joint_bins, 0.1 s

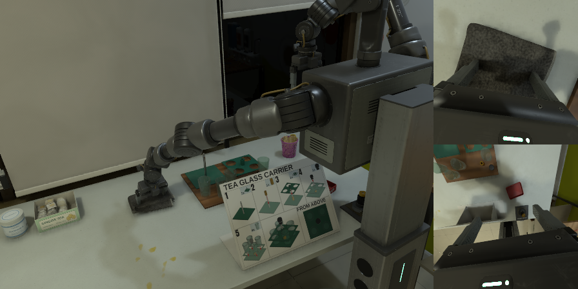R joints 151 7 -123 122 -38 40 -154, 378 -73 491, 0 0 -100, 0 -100 0, 110. L joints 67 35 -123 31 -21 16 -66, 675 535 30, 43 2 -90, 4 -100 0, 110. Torso joints 820. Base. Camera -620 858 913, 79 -41 -44, -49 -87 -7

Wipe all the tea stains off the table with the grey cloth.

128 128 128 129 128 128 128 255 129 130 129 134 127 125 128 255 128 128 128 128
